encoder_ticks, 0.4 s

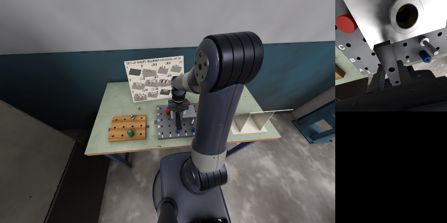R joints -8 28 103 3 67 7, 365 55 114, -32 0 -95, 0 -100 0, 30. Torso joints 530. Base. Head -5 55. Camera 13 148 695, 57 -5 -82, -8 -100 0
1953,2369,3220,2079,2812,2126,30,530,0,0,2048,1993,2674

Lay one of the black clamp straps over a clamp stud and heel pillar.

1953,2381,3223,2080,2798,2125,0,530,0,0,2048,1993,2674
